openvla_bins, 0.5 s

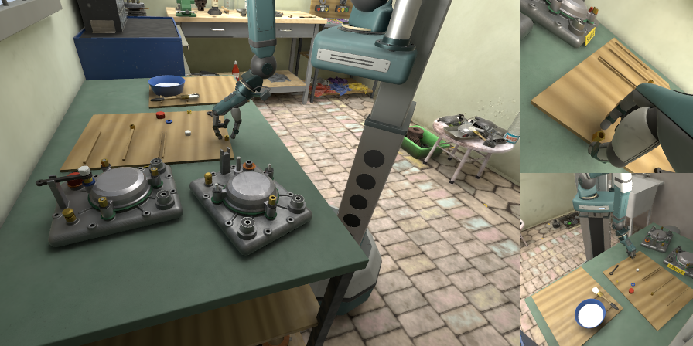R -105 -120 875, -4 85 52, -98 6 -17, 13, tips 16 27 124, 15 67 125, 6 44 74. Base. Camera 1251, 6 -81 -59

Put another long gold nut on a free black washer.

128 128 128 128 128 128 6 127 133 128 128 121 128 128 128 128 128 128 128
